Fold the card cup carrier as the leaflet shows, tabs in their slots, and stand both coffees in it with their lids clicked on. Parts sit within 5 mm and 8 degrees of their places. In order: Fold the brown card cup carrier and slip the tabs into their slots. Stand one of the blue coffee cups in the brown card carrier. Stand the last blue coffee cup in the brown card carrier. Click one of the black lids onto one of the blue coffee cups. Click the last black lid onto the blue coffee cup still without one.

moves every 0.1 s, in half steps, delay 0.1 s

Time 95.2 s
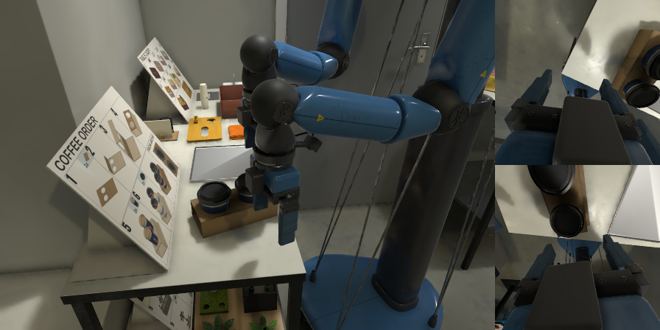C530 R507594420500600500461500592094e557555479 L510602367500600500460500592094e586556390

R509492512
hold
hold
hold
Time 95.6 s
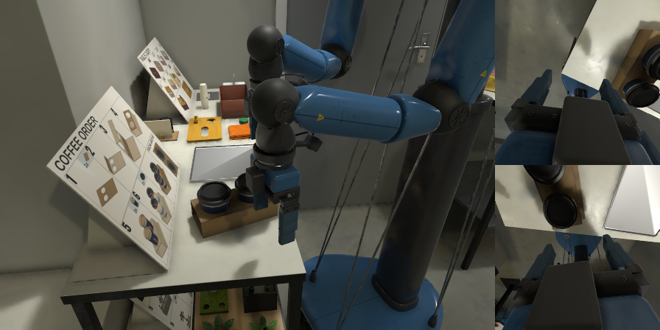C530 R509591424500600500461500592094e559556482 L510602367500600500460500592094e586556390

hold
hold
hold
hold
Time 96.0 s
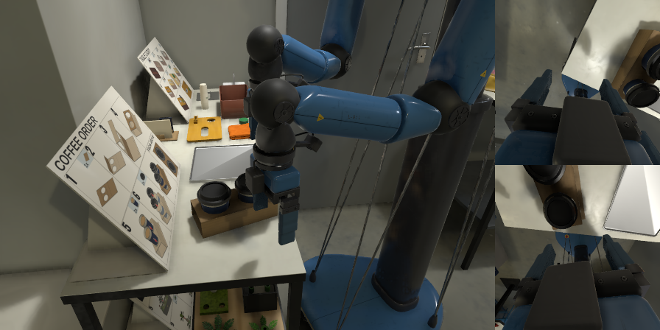C530 R509591424500600500461500592094e559556482 L510602367500600500460500592094e586556390

hold
hold
hold
hold
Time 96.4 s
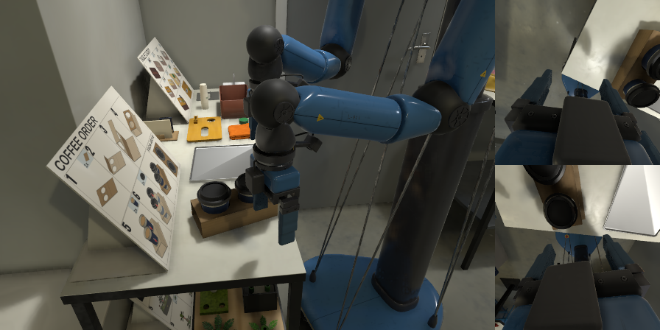C530 R509591424500600500461500592094e559556482 L510602367500600500460500592094e586556390

hold
hold
hold
hold
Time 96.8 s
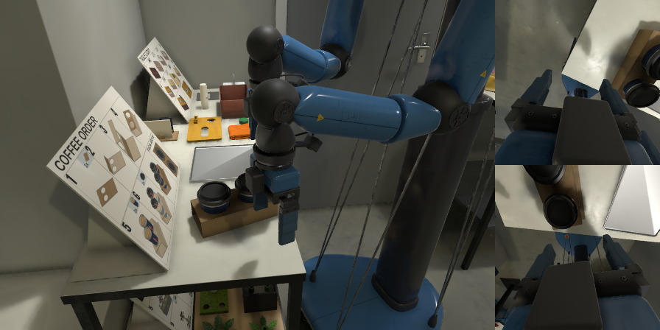C530 R509591424500600500461500592094e559556482 L510602367500600500460500592094e586556390

done
